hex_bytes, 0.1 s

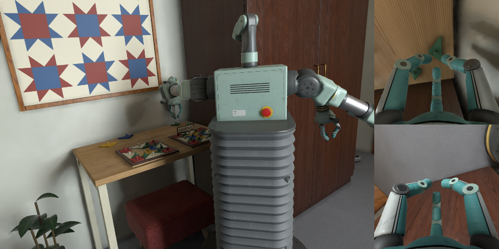R 699 456 1250, 27 96 7, -89 23 39, 22, tips 0 -19 146, 16 9 146, -16 9 146. L -120 394 1746, -3 100 5, -81 -5 59, 22, tips 0 19 147, 16 -9 146, -16 -9 146. Base. Camera 462, -2 26 97, 100 9 0

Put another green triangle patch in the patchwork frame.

800800800800800800D858008008008008008008008008007FA7F7829800800800D84800800800800800800800800800800800800
